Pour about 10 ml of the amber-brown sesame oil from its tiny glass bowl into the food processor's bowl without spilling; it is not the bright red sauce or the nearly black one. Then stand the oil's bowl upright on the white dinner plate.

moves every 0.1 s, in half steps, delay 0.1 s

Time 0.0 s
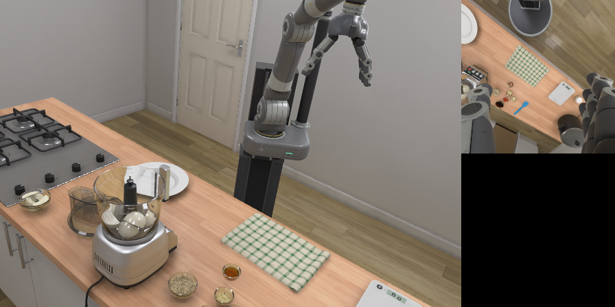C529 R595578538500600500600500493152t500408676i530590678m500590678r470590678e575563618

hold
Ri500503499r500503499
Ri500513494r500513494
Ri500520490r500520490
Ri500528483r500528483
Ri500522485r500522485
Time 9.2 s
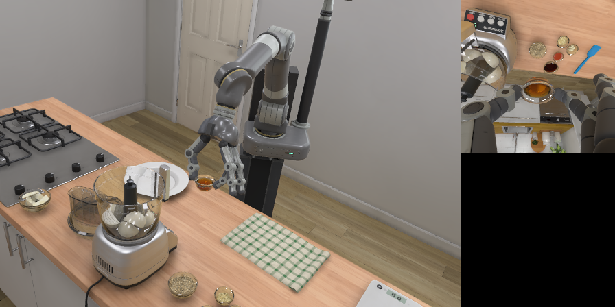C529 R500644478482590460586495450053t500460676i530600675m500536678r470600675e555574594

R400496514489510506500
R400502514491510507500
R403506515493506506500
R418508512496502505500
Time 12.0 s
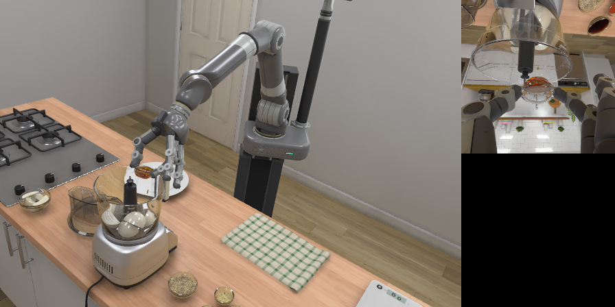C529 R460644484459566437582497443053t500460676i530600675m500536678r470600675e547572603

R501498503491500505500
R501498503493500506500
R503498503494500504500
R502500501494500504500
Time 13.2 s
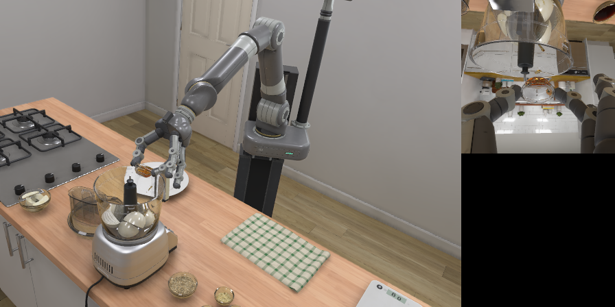C529 R461644485454555431582497443053t500460676i530600675m500536678r470600675e547570608

hold
hold
R500500500503500497500
R499500497507500492500
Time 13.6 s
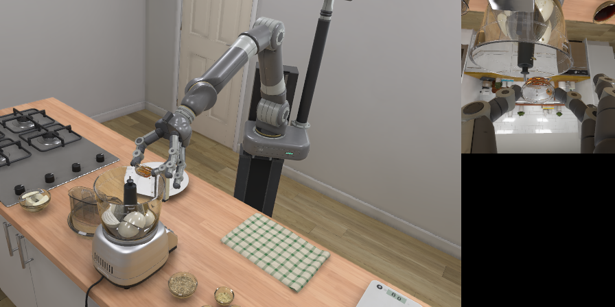C529 R461644485454555431582497443053t500460676i530600675m500536678r470600675e547570607

R498498495513500488500
R497498497519500486500
R498498495521500485500
R497498497521500485500
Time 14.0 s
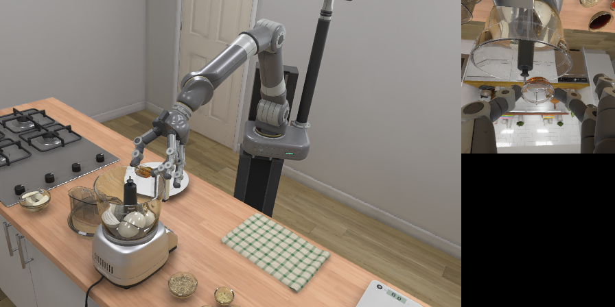C529 R461644484458563435582496443053t500460676i530600675m500536678r470600675e547571604

R497500497519500486500t500512497i500499500m500483497r500499500
R496500499515500489500
R499500497513500490500
R499500497512500492500i500498501m500482496r500497501
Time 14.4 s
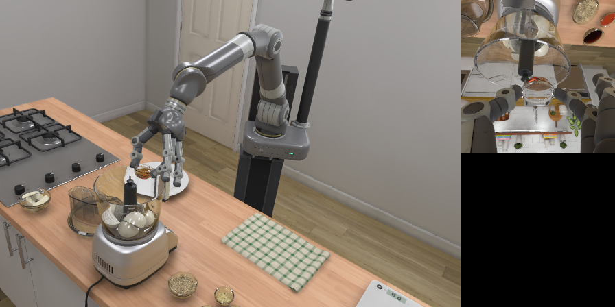C529 R460644484466577446582496442053t500461676i530598675m500537678r470598675e545575597

R498498499509500493500
R500500500507500494500
R500498500506500496500
R498500499506500496500
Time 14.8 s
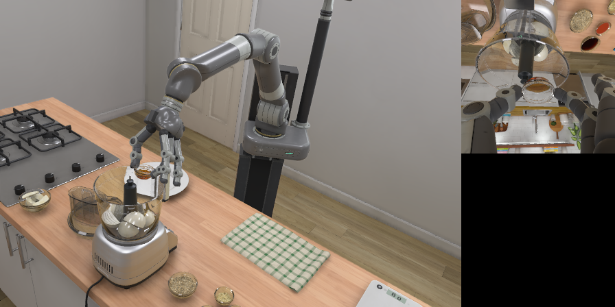C529 R460644484470582452581496442053t500461675i530597676m500537678r470596676e542578593

R499500497
hold
hold
hold
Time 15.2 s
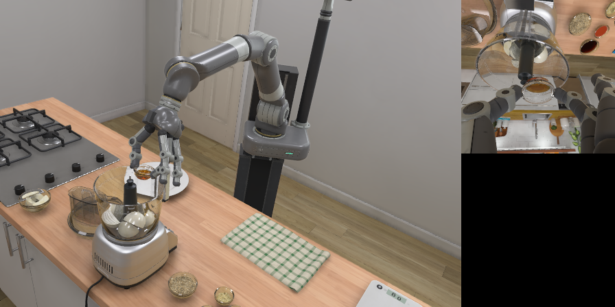C529 R460644483472585455581495442053t500461675i530597676m500537678r470596676e541580592

hold
hold
hold
hold
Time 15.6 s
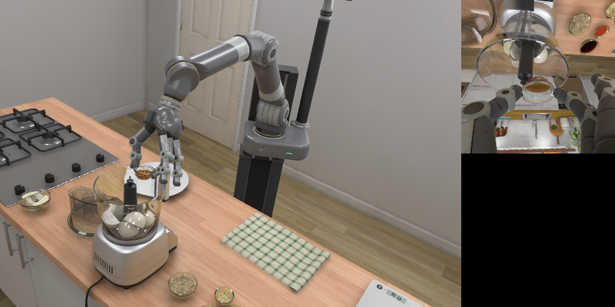C529 R460644483472585454581495442053t500461675i530597676m500537678r470596676e541580592

hold
hold
hold
hold
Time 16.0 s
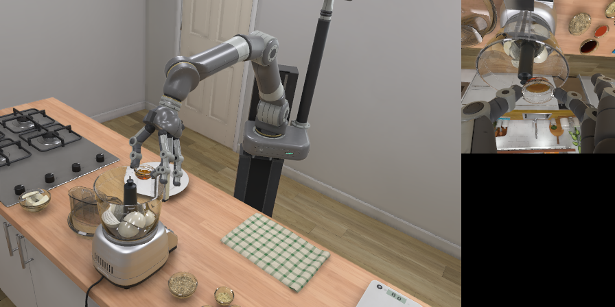C529 R460644483472585454581495442053t500461675i530597676m500537678r470596676e541580592

hold
hold
hold
hold
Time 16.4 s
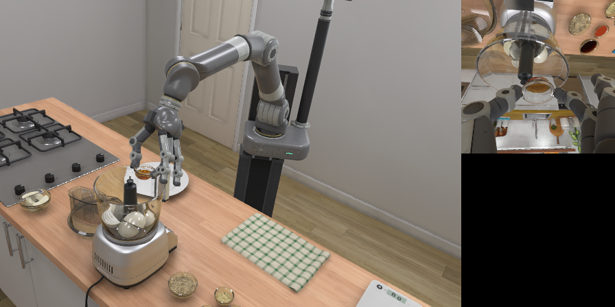C529 R460644483472585454581495442053t500461675i530597676m500537678r470596676e541580592

hold
hold
hold
hold
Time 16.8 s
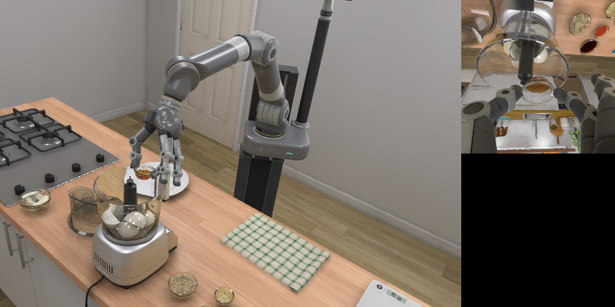C529 R460644483472585454581495442053t500461675i530597676m500537678r470596676e541580592

hold
hold
hold
hold
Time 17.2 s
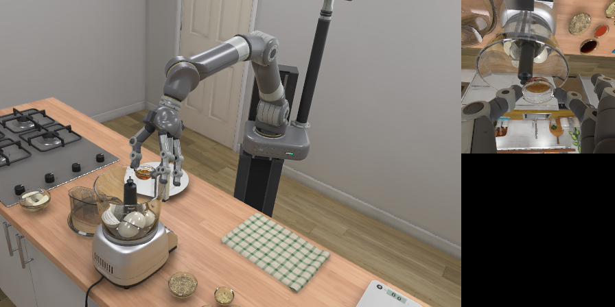C529 R460644483472585454581495442053t500461675i530597676m500537678r470596676e541580592

hold
hold
hold
hold
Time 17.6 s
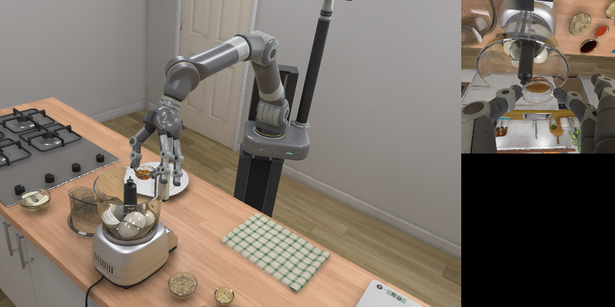C529 R460644483472585454581495442053t500461675i530597676m500537678r470596676e541580592

R499500514
R498500532
R496496552503500499500
R496496569503500497500
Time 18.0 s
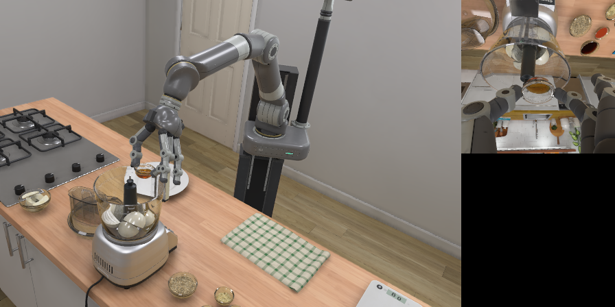C529 R460644485472585455581495442053t500461675i530597676m500537678r470596676e542578594

R494498586506502496500
R492498600509506493500
R493498605510510491500
R490500606513512490500
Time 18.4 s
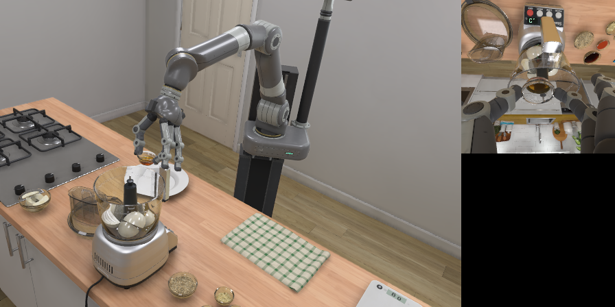C529 R459644502474587457581495441053t500461675i530597676m500537678r470596676e544572605

R490504606513514490500
R490510606511516489500
R491518604510516491500
R490524601509516493500
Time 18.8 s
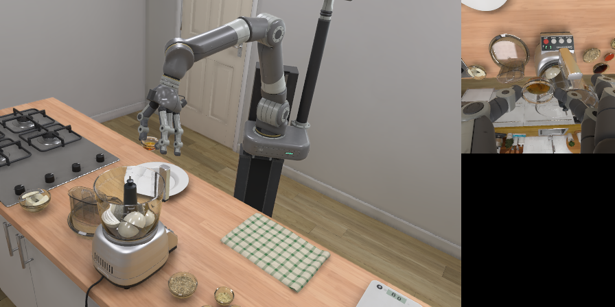C529 R457645529477592467573495432053t500461675i530597676m500537678r470596676e548567614

R491534600507516494500
R493540598504516495500
R492546596503516499500
R494554592502516501500
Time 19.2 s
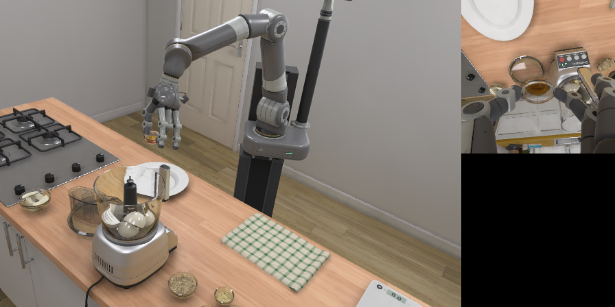C529 R455651548477594473565495424053t500461675i530597676m500537678r470596676e551564622

R494562586501516498500
R494566581501516498500
R493572577502516501500
R495578571502516501500
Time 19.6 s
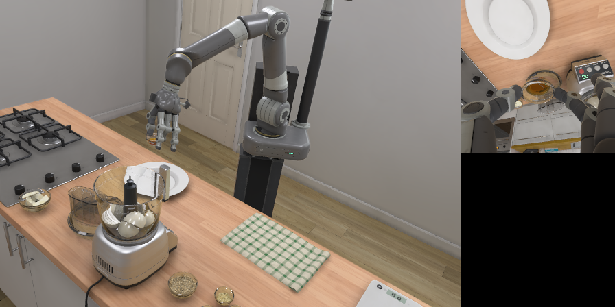C529 R453666571474594477554494416053t500461675i530597676m500537678r470596676e553563627

R496580569500516500500
R495582567500514500500
R496584565500512500500
R495586561500510500500
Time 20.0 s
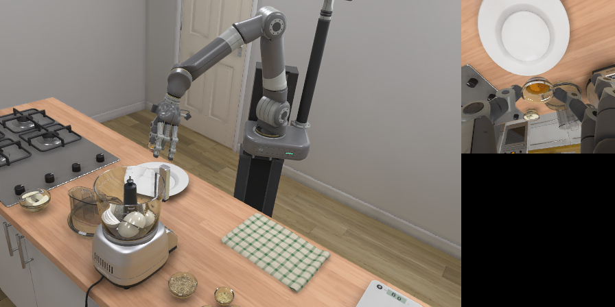C529 R452681585472594480545494411053t500461675i530597676m500537678r470596676e549564627

R496590552502506501500
R498594544e443522482
R499592534
R500584522
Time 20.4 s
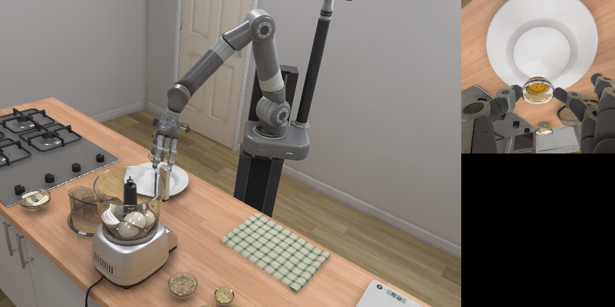C529 R451704598471594482539495408053t500461675i530597676m500537678r470596676e538568624

R499568513
R500552504
R502536501
R502526501
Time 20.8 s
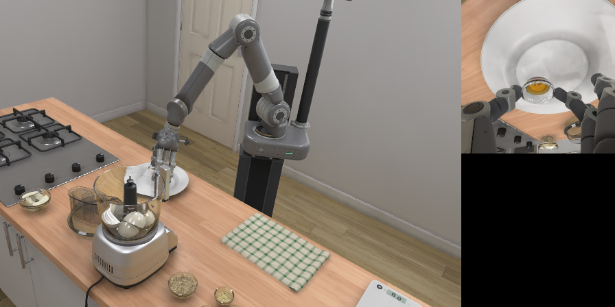C529 R451720602471594483540495408053t500461675i530597676m500537678r470596676e526573625

R502520501
R500514500
R501508498
hold
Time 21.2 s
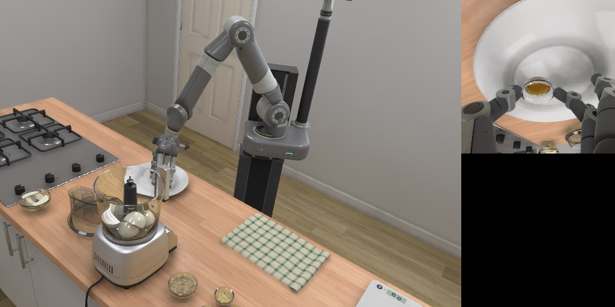C529 R451725602471594483540495408053t500461675i530597676m500537678r470596676e521575627

hold
hold
hold
hold
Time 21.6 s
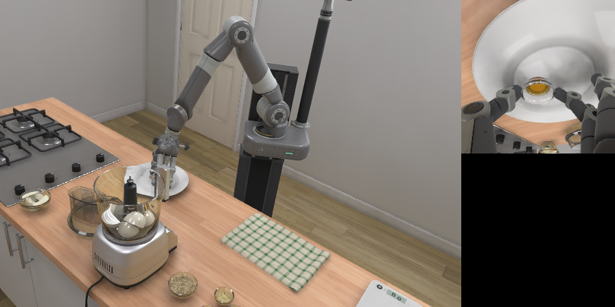C529 R451725602471594482540495408052t500461675i530597676m500537678r470596676e521575627

Rt500506499i500499500m500489498
Rt500501500i500499500m500499500
Rt500499500i500501500m500501500
Rt500498500i500501500m500503500
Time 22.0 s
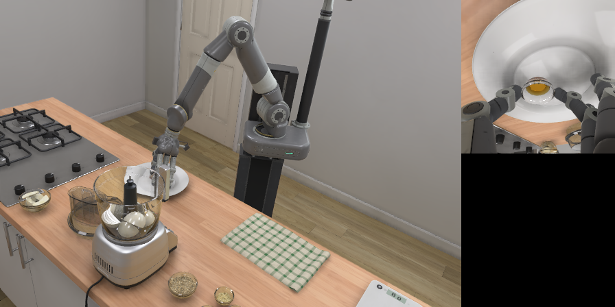C529 R451725602471594482540495408053t500461675i530596676m500537678r470596676e521575627

Rt500496500m500503500
Rt500492500i500506497m500507500r500507497
Ri500515491m500507500r500516491
Ri500520487m500505500r500517490
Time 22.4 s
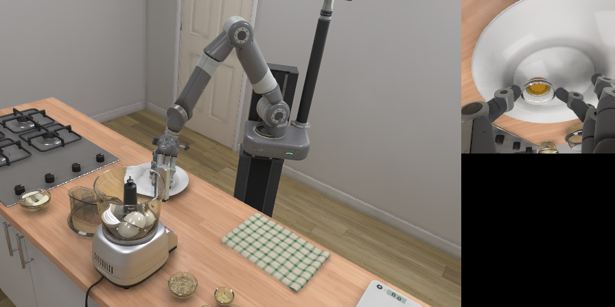C529 R451725602471594482540495408061t500457675i530598676m500542678r470597675e521575627

Ri500519487r500516489
Ri500514490r500514489
R500492500t500492501i500508493m500507500r500511491
R500474500t500490501m500509500
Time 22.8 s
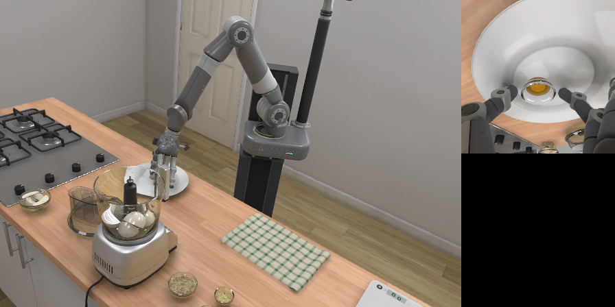C529 R451725602471594482540495408070t500453675i530619662m500546678r470615665e521575627

R502452501t500491500i500504496m500508500r500504497
R506430502i500505496
R513418505
R522416511i500505496
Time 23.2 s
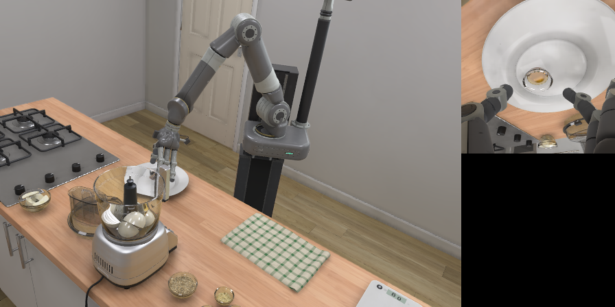C529 R451717602471594482540495408087t500444676i530620661m500554678r470624657e530571625

R523426511i500502498
R520446508
R511470504
R504488501i500502498
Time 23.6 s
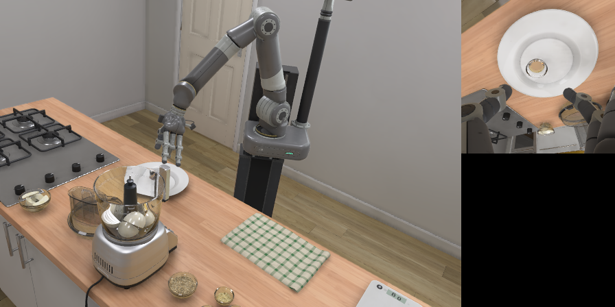C529 R456699604470594482540495408089t500442676i530623658m500555678r470625657e546564629

hold
hold
hold
hold
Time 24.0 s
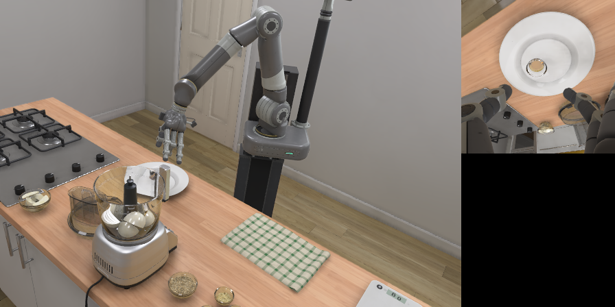C529 R457697604471594482540495408089t500443676i530623659m500555678r470625657e547564630

hold
hold
hold
hold
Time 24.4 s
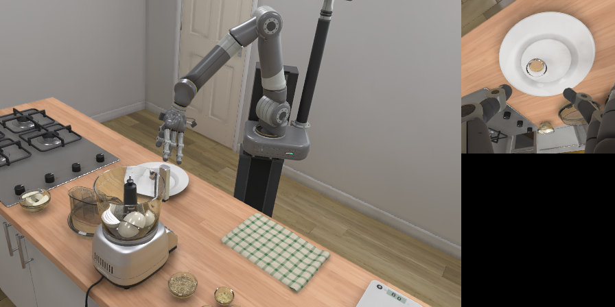C529 R457697604471594482540495408089t500443676i530623659m500555678r470625657e547564630

hold
hold
hold
hold
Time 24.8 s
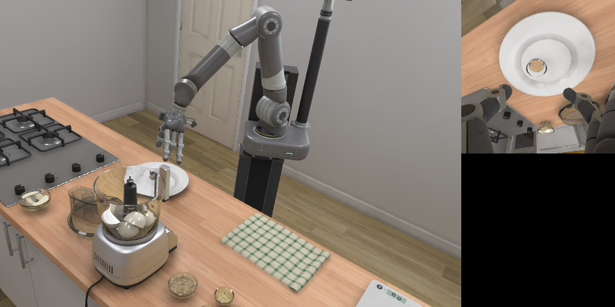C529 R457697604471594482540495408089t500443676i530623659m500555678r470625657e547564630

hold
hold
hold
hold
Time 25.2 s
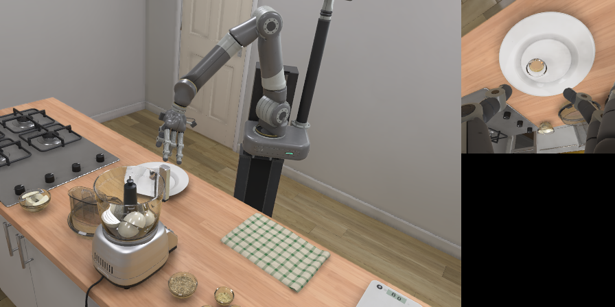C529 R457697604471594482540495408089t500443676i530623659m500555678r470625657e547564630

hold
hold
hold
hold
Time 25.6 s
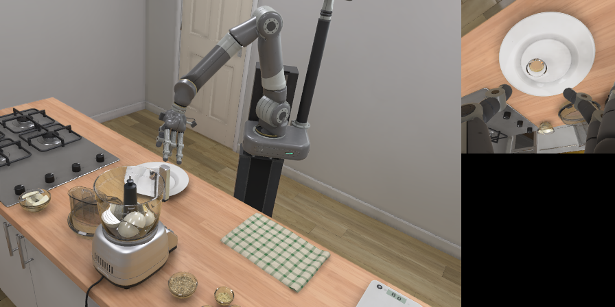C529 R457697604471594482540495408089t500443676i530623659m500555678r470625657e547564630

hold
hold
hold
hold
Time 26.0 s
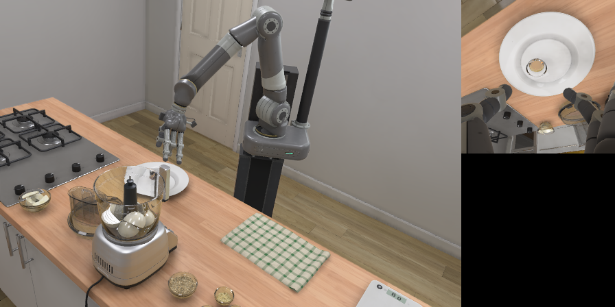C529 R457697604471594482540495408089t500443676i530623659m500555678r470625657e547564630

hold
hold
hold
hold
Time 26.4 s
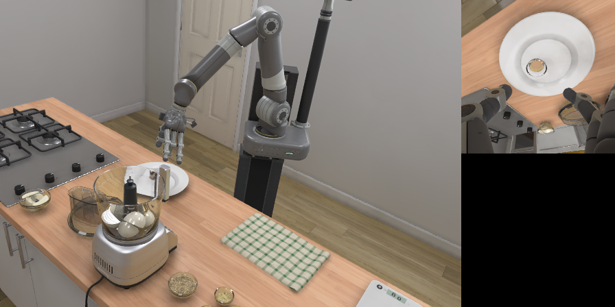C529 R457697604471594482540495408089t500443676i530623659m500555678r470625657e547564630

hold
hold
hold
hold
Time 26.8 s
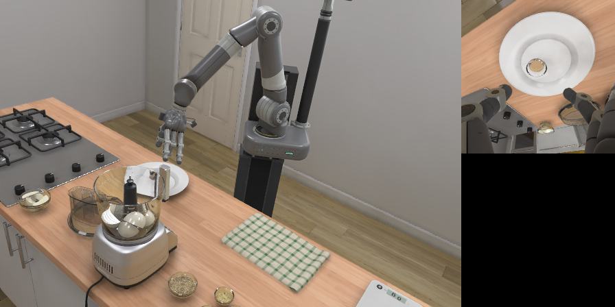C529 R457697604471594482540495408089t500443676i530623659m500555678r470625657e547564630

hold
hold
hold
hold
